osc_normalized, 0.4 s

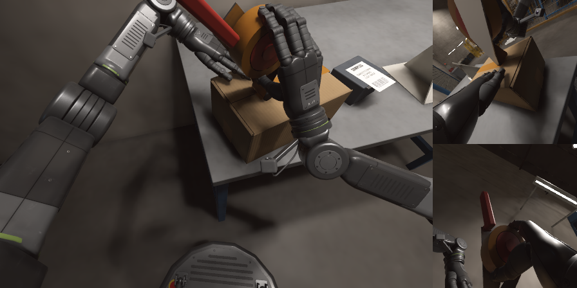R 499 -40 258, 84 55 2, -6 4 100, 96, tips 16 -8 124, 22 113 119, 4 110 125, -14 105 121, -36 90 109. L 605 48 94, -4 -21 -98, 26 94 -22, 33, tips 55 -104 74, 27 -146 94, 5 -157 97, -18 -147 95, -40 -123 85. Base. Head 5 47. Camera 163 6 468, 53 6 -85, 9 -100 -2

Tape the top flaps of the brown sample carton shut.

[-0.213, 0.333, -0.037, -0.190, -0.126, -0.007, -0.86, 0.000, 0.000, 0.000, 0.000, 0.000, 0.000, 0.000, 0.000, 0.000, 0.000, 0.000, 0.000, 0.000, 0.000, 0.000, 0.000, 0.000, 0.000, 0.000, 0.000, 0.000, 0.64, 0.000, 0.000, 0.000, 0.003, -0.010, -0.013, -0.004, 0.021, 0.030, 0.003, 0.015, 0.018, 0.000, 0.000, 0.000, 0.000, 0.000, 0.000, 0.000, 0.000]
